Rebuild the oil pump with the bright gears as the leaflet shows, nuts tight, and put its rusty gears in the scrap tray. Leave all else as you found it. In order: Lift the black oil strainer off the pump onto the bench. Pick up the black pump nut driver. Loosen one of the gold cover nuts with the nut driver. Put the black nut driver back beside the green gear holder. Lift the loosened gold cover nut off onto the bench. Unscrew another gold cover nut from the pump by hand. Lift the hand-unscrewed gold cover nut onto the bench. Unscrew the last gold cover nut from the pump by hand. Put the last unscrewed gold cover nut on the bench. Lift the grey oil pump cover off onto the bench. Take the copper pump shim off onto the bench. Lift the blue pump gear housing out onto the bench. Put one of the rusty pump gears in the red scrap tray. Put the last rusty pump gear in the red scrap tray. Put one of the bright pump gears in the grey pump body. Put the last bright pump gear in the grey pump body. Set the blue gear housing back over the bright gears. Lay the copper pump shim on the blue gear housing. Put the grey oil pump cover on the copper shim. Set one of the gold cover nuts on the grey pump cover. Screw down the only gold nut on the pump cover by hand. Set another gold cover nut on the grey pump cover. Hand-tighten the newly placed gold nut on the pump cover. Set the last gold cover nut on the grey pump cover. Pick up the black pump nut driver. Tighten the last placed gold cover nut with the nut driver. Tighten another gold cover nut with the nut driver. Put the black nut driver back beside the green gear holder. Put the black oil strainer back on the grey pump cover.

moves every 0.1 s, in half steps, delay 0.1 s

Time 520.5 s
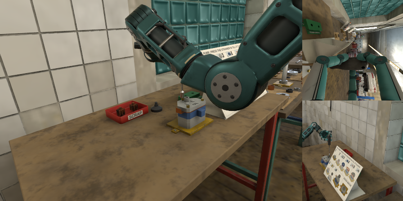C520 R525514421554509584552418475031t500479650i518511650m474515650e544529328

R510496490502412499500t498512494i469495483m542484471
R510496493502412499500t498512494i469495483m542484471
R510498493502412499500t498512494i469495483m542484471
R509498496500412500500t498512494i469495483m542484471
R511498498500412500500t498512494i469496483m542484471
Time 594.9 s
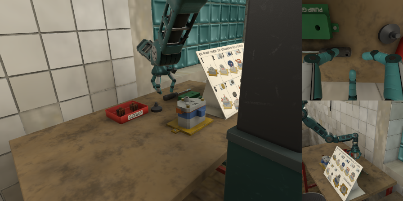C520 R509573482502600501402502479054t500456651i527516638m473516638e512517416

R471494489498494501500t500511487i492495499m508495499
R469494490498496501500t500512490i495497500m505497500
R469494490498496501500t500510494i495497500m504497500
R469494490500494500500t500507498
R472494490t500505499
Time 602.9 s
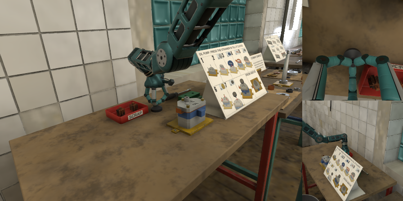C520 R501581454500600500407500464007t500489635i510506635m489506635e517518390

R500498500
hold
hold
R500488500
R501478502501502502500
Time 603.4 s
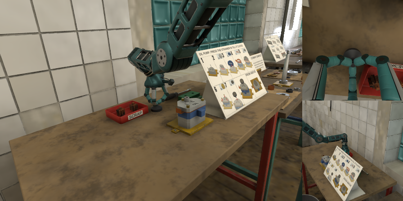C520 R501581454500600500407500464007t500489635i510506635m489506635e517518390

R506474505510506510500
R513478508516510520500
R519482504522516533500
R524482500525520541500
R516480492523522548500
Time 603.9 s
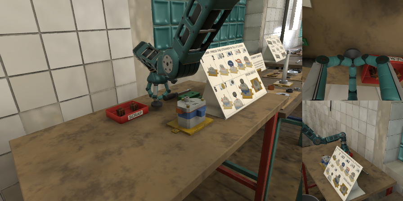C520 R503575455484598513405488471007t500489635i510506635m489506635e526527382

R503474486520522551500
R484468480517518554500
R469464473514514553500
R455460465509508549500
R447460461506502544500
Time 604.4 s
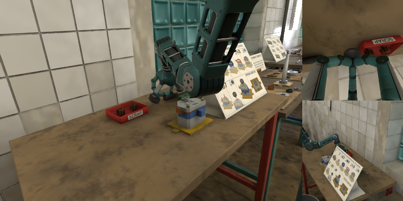C520 R500567451447578533415450482007t500489635i510506635m489506635e536535368

R441466460503498537500
R440472458500494532500
R439478457497492528500
R438480455495490528500
R436484452491490526500m522489479
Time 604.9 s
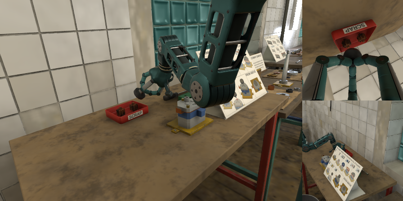C520 R484559441426559532434428479007t500489635i510506635m489506635e537537361

R439484452490490524500
R439488449487490523500i478488478m522489479
R441490448486490522500i478488478m522489479
R442490447484490523500i478488479m522489480
R444490446481490522500i478488479m522489480
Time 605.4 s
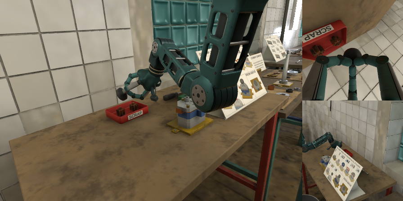C520 R467555427413545520452414483007t500489635i510506635m489506635e537538357

R445490443480490521500i478488478m522489479
R446492442477490520500i478488478m522489479
R447494439475490520500i478489478m522489479
R450494440475492520500t500514489i478489478m522489479
R450496437471492517500i478489478m522489479
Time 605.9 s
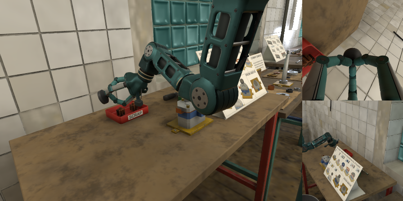C520 R453552412405530506470405497007t500489635i510506635m489506635e536539355

R453498435468490517500i478489478m522489479
R455500434464490515500i478489478m522489479
R458506434460492513500i478489478m522489479
R460512433456492510500i478489478m522489479
R462520434451494507500i478489478m522489479
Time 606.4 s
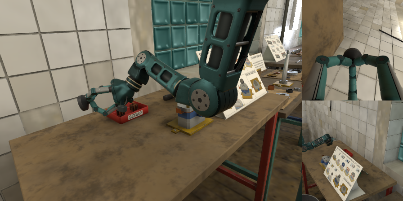C520 R441552395402517492482405526007t500489635i510506635m489506635e535539354

R466532436448494502500i478489478m522489479
R472544441447496497500i478489478m522489479
R481556450448498492500i478489478m522489479
R489564459451500488500i478489478m522489479
R494564470457502486500i478489478m522489479
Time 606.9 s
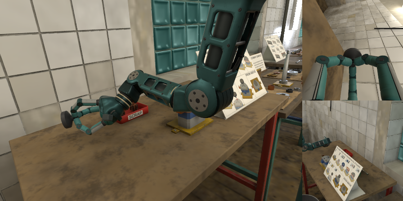C520 R434563380402512483480426564007t500489635i510506635m489506635e532538354

R499558477465502485500i478489478m522489479
R502548484474502486500i478489478m522490479
R502540489479502487500i478489478m522490479
R503530493484502491500i478489478m522490479
R502522496i478489478m522490479
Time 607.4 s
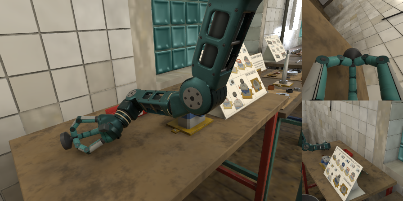C520 R433576375404518481474449582007t500489635i510506635m489506635e529537356

R502514499496500498500i478489478m522490479
R500510500499500498500i478489478m522490479
R500508500i478489478m523490479
R500508500i478489478m523490479
R500506500i478489478m523490479
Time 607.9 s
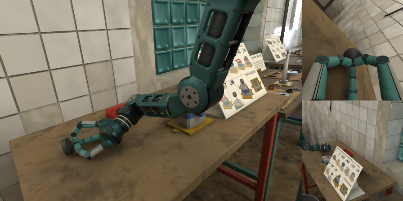C520 R434579375404519481474451583007t500489635i510506635m489506635e528537357

Ri478489477m523490479
Ri477489477m523490479
Ri477489477m523490479
R500502500i477489478m523490479
Ri477489477m523490479
Rt500511492i482491484m518492485
Rt500504498i493497496m507497496
Rt500499500i500500501m500500501
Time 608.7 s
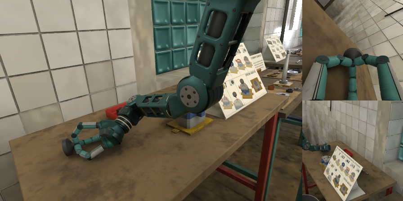C520 R434580375404519481474451583007t500489635i510506635m489506635e528537357

Rt500498500i501501500m499501500
Rt500498500i502501500m498501500
Rt500498499i502501499m498501499
Rt500495500i504502500m496502500
Ri505503501
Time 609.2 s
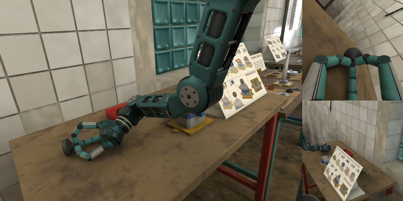C520 R434580375404519481474451583012t500486635i513507635m487508636e528537357

R500500500t500496501i503502501
Rt500498501
hold
hold
R506500501t500499501
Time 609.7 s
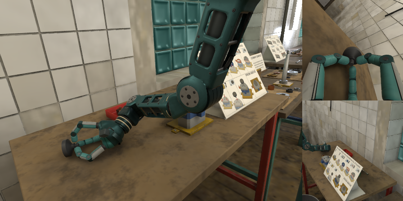C520 R434580375404519481474451583020t500482636i516509636m484509636e528537357

R511498502
R517498503
R522496504
R525496505
R525496505
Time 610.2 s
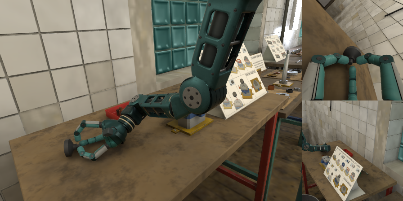C520 R438580376404519481474451583021t500481637i516509636m484509636e531538356

R522496504
R518498505
R512498504
R508500502
hold
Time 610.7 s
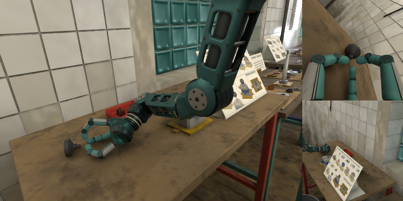C520 R442579377404519481474451583021t500481637i516509636m484509636e533538355

hold
hold
R500490500
R500480500
R500472500
R500466500
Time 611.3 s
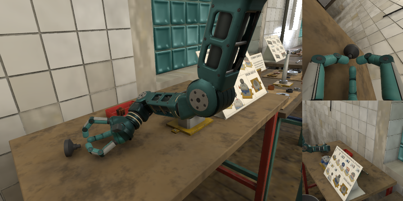C520 R443577377404519481474451583021t500481637i516509636m484509636e534539354

R500466500
R500470500
R500480500
R500486500
hold
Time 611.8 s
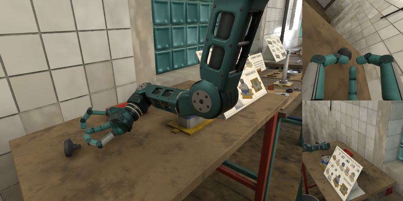C520 R443570377404519481474451583021t500481637i516509636m484509636e535539352

hold
hold
Rt500498502i502501503m498501503
Rt500484511i514508512m486508512
Rt500461518i535520518m465520518
Rt500449513i549528513m451528513
